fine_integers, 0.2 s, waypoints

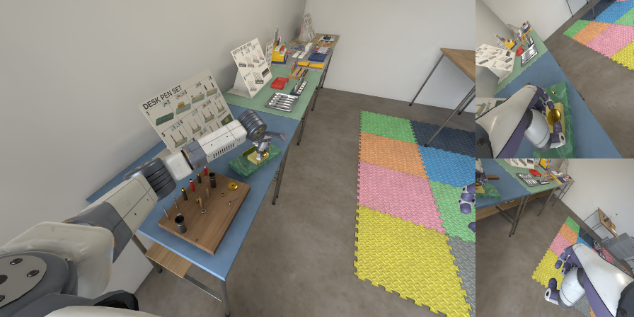R 470 -300 1012, 0 0 -100, 100 0 0, 11, tips 18 28 107, 18 66 108, 6 43 74, -10 40 66, -21 39 59. L 708 161 834, -1 -1 -100, -100 6 1, 17, tips 17 -24 107, 17 -68 108, 7 -45 63, -10 -43 56, -22 -42 50. Head 22 42. Camera 127 32 1349, 68 28 -67, 38 -92 0
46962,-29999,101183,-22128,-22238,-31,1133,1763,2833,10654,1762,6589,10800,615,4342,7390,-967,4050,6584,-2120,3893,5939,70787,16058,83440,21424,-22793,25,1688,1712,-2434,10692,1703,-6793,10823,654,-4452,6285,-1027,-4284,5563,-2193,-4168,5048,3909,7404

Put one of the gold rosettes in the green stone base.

46963,-30011,101173,-22129,-22225,-43,1177,1765,2826,10656,1751,6604,10798,610,4350,7408,-970,4051,6559,-2070,3910,5890,73457,15656,83440,23231,-21118,-37,164,1718,-3595,10145,1909,-5593,10282,656,-4454,6276,-1040,-4307,5532,-2150,-4169,5047,3896,7404
